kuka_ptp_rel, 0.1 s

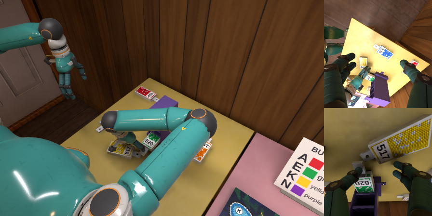R joints 107 40 -89 126 66 -86 31, 397 -36 46, 33 -6 -94, 15 99 -1, 71, tips 0 -45 146, 12 43 147, -12 42 147. L joints 105 83 -55 119 -67 97 82, 404 221 259, 3 -9 -100, 96 29 0, 102, tips 0 60 146, 12 -59 147, -12 -59 147. Torso joints 429. Base. Camera -21 -403 832, 61 34 -72, 49 -87 0

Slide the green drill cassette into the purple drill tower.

R: PTP_REL {A1 -0.12, A2 0.59, A3 0.10, A4 -1.28, A5 0.12, A6 0.70, A7 -1.75}
R: GRIP(70.9)
L: GRIP(102.5)
SET_base({forward -0.3, left 0.1, turn_left 0.00})
